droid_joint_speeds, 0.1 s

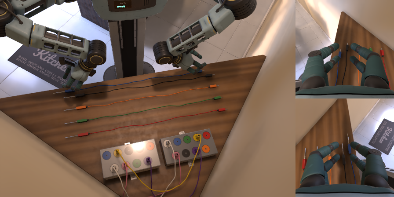R joints 114 50 -130 134 -100 104 89, 333 -311 108, -1 -64 -77, -99 12 -9, 26, tips 19 -21 131, 19 21 131, -19 21 131, -19 -21 131. L joints 111 20 -132 120 -85 107 99, 344 253 111, -2 83 -56, 99 9 10, 26, tips 19 21 131, 19 -21 131, -19 -21 131, -19 21 131. Torso joints 741. Base. Camera 819 -126 906, -40 13 -91, 22 98 5

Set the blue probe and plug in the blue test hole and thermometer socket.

[-0.24, -0.01, -0.28, -0.11, -0.35, -0.14, -0.04, 0.77, 0.000, 0.000, 0.000, 0.000, 0.000, 0.000, 0.000, 0.000, 0.000, 0.000, 0.000, 0.000, -0.29, -0.06, -0.25, -0.06, -0.28, -0.10, 0.01, 0.77, 0.000, 0.000, 0.000, 0.000, 0.000, 0.000, 0.000, 0.000, 0.000, 0.000, 0.000, 0.000, 0.002, 0.000, 0.000, 0.00]
